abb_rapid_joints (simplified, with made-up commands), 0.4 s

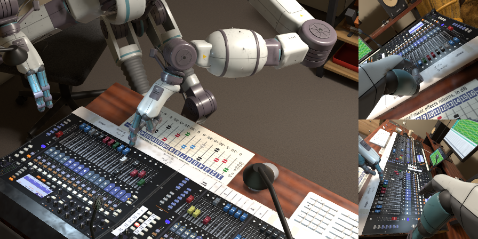R joints -2 57 87 134 -89 102 -169, 361 -564 275, 0 0 -100, 100 0 0, 119, tips 21 -14 152, 30 130 154, 6 130 155. L joints 114 10 -82 117 57 -72 41, 512 -284 97, 1 1 -100, -40 91 0, 0, tips 44 -96 117, 40 -136 149, 7 -50 80. Torso joints 276. Camera 1659 -816 1378, -63 34 -70, 49 87 -2
T_ROB_R: MoveAbsJ [-2.2,57.1,87.3,133.6,-89.1,102.2,-169.0], v10, fine, tool0;
T_ROB_R: g_MoveTo 119.0;
T_ROB_R: Set_thumb [21.3,-13.6,151.9];
T_ROB_R: Set_index [30.0,129.6,153.6];
T_ROB_R: Set_middle [5.7,130.3,154.5];
T_ROB_L: MoveAbsJ [113.7,9.7,-82.1,117.1,57.2,-72.5,40.9], v10, fine, tool0;
T_ROB_L: g_MoveTo 0.0;
T_ROB_L: Set_thumb [44.5,-95.9,116.7];
T_ROB_L: Set_index [40.1,-136.4,149.4];
T_ROB_L: Set_middle [7.2,-49.9,79.8];
Set_torso [275.5];

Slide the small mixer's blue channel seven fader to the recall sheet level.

T_ROB_R: MoveAbsJ [-2.2,57.2,87.4,133.7,-89.1,102.3,-168.9], v10, fine, tool0;
T_ROB_R: Set_thumb [21.2,-13.5,151.9];
T_ROB_R: Set_index [30.0,129.5,153.6];
T_ROB_L: MoveAbsJ [114.7,4.0,-82.4,108.8,58.2,-71.0,38.8], v150, fine, tool0;
T_ROB_L: Set_thumb [44.4,-96.0,117.1];
T_ROB_L: Set_index [40.1,-136.6,149.3];
